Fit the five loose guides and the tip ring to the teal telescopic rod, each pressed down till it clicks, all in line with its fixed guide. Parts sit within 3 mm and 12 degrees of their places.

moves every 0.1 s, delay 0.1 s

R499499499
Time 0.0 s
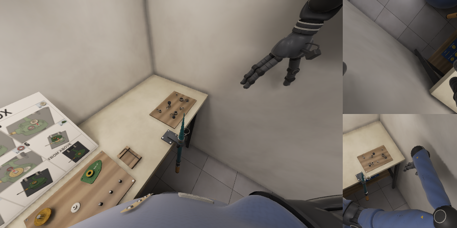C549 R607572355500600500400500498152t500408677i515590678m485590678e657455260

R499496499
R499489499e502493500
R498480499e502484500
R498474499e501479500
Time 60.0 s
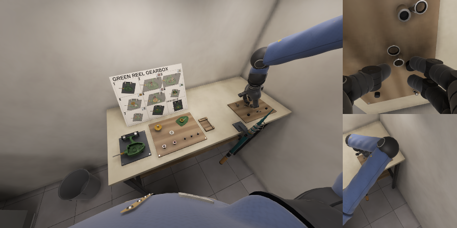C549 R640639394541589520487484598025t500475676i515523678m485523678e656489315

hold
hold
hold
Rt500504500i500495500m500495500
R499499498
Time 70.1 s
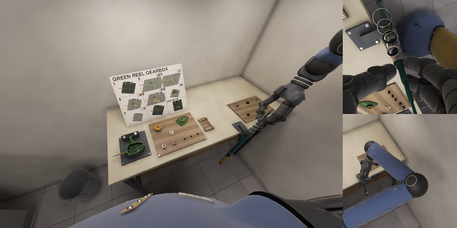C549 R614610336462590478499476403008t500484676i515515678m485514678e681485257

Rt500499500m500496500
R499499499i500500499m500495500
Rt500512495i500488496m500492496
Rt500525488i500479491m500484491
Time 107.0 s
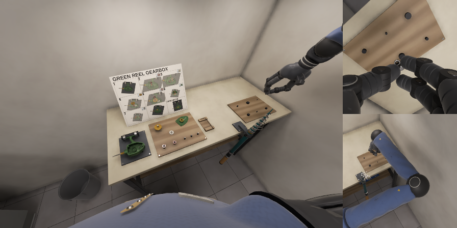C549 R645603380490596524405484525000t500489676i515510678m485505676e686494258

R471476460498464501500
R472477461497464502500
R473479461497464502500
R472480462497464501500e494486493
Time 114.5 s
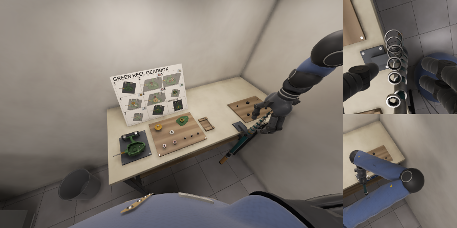C549 R616619336499600500503500400062t500457677i515541678m485542678e677480263

R498482498
R498476498
R498472498
R499469499
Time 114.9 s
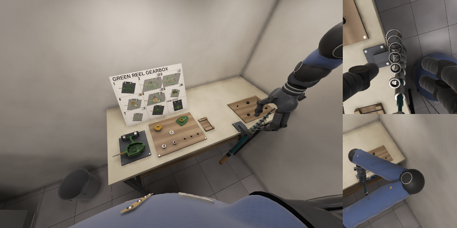C549 R616612335500600500503500400062t500457677i515541678m485542678e675476259

R499467500
R499466500
R499466500
R499465499
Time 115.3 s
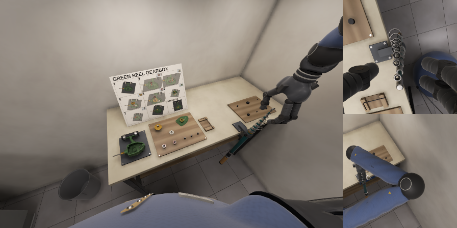C549 R616598335499600500503500400062t500457677i515541678m485542678e672470252

R499465499
R499467499
R499469500e489486487
R499470500e490487488
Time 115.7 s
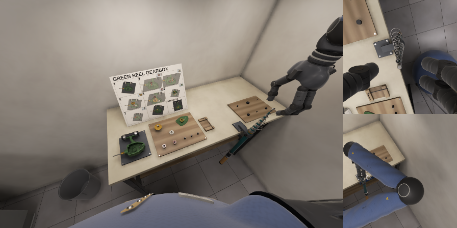C549 R616584335499600500503500400062t500457677i515541678m485542678e669464245

R498473499
R499476499
R499480499
R499484499
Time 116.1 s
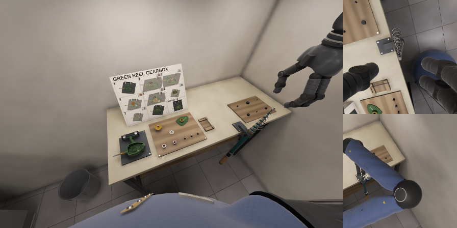C549 R616574335499600500503500400062t500457677i515541678m485542678e664459240

R499488499
R499493499
hold
hold
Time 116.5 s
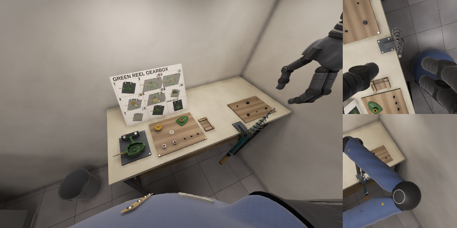C549 R616570335499600500503500400062t500457677i515541678m485542678e663457238

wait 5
R499503498
R499508498
R499514499501499499500
R499519499
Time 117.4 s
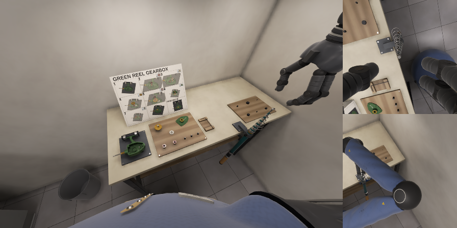C549 R616573335500600500503500400062t500457677i515541678m485542678e663458239

R498519498
R498517498
R499519499
R499523499
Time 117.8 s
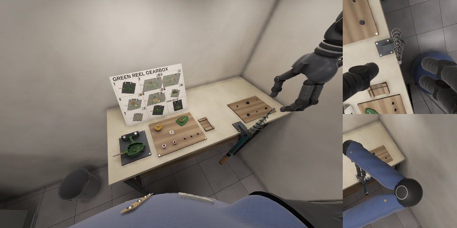C549 R616581335500600500504500400062t500457677i515541678m485542678e666461242

R499526499
R499528499
R499530499
R499531499
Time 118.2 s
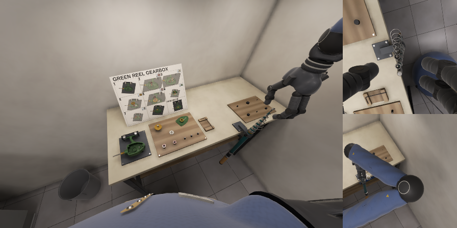C549 R616593335500600500504500400062t500457677i515541678m485542678e669465248

R499530499
R499528499
R499526499
R499524499
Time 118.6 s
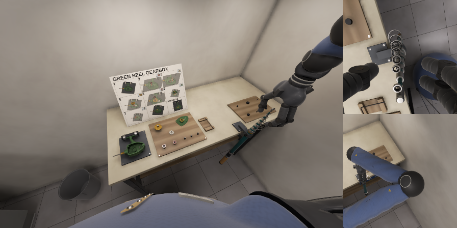C549 R616607335500600500504500400062t500457677i515541678m485542678e673471255

R499521499
R499517499
R498513499
R498510499
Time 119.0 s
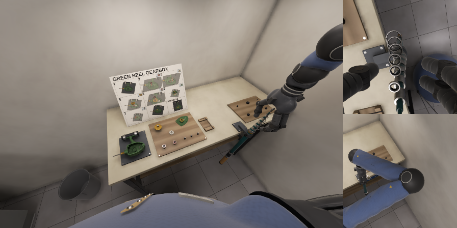C549 R616616335500600500504500400062t500457677i515541678m485542678e675476260

R499508499
R499508499
R499508499
R499509499
